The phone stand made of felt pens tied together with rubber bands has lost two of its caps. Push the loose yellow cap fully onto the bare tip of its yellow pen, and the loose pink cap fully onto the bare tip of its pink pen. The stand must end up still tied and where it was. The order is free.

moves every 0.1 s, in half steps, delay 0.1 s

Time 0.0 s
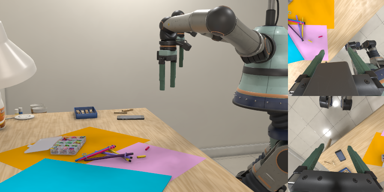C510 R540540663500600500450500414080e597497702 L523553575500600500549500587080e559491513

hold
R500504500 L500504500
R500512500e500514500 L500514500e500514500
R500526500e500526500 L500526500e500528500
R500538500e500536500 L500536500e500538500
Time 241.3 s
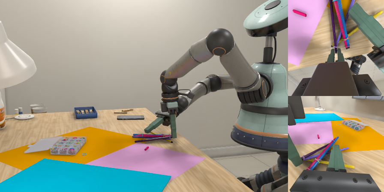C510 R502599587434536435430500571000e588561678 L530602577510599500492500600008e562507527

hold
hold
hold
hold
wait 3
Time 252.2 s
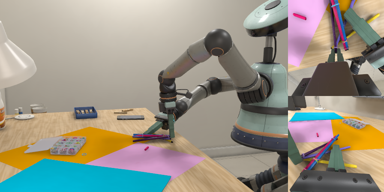C510 R501603586434536434430500571000e588564675 L528602577510599500492500600007e561507528

L498500499
hold
hold
hold
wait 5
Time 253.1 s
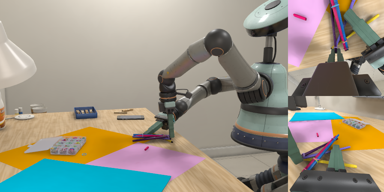C510 R501603586434536434430500571000e588564675 L528602577510599500492500600007e561507528

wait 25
L497500501
L493500501
L490500502
L491498505
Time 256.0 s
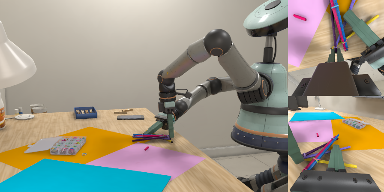C510 R501603586434536434430500571000e588564675 L527602577510599500492500600007e560507528

L492500503
L493500501
L495500502
hold
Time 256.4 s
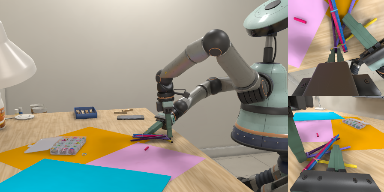C510 R501603586434536434430500571000e588564675 L526602578510599500492501600007e559508529

hold
hold
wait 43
L497498501
L495498502
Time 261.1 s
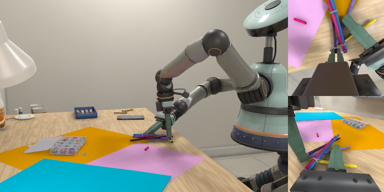C510 R501603586434536434430500571000e588564675 L525602578510599500492500600007e559508529

L492498503
L492498503
L492498503
L492498503
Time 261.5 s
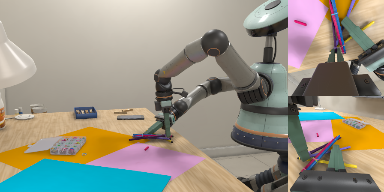C510 R501603586434536434430500571000e588564675 L524602579510599500492501600007e558508530

hold
hold
hold
hold
